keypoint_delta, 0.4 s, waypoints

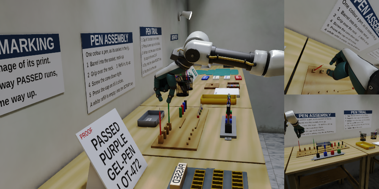R 68 224 1017, -6 100 6, -79 -9 61, 7, tips 15 31 125, 16 62 125, 6 44 75, -10 40 66, -21 39 59. Base. Camera 394, -1 20 98, 100 5 0

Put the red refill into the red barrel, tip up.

R480512491503500495495499500t500499500i500500500m500500500r500500500l500500500 B500500500
